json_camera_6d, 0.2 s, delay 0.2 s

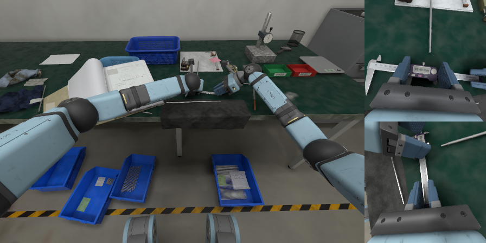R 181 -158 743, -74 34 59, 19 -73 66, 15. L 61 -182 755, 15 -14 98, 98 14 -13, 63. Camera 471, 0 -67 -74
{"right": {"position": [0.181, -0.158, 0.743], "rotation": [-0.652, -0.592, -0.473, 0.185, -0.730, 0.658], "gripper": 0.015}, "left": {"position": [0.061, -0.182, 0.755], "rotation": [0.120, -0.980, -0.160, 0.982, 0.140, -0.126], "gripper": 0.063}}

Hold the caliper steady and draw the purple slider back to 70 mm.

{"right": {"position": [0.180, -0.158, 0.743], "rotation": [-0.652, -0.592, -0.473, 0.184, -0.729, 0.659], "gripper": 0.048}, "left": {"position": [0.061, -0.182, 0.755], "rotation": [0.121, -0.980, -0.160, 0.982, 0.142, -0.126], "gripper": 0.088}}
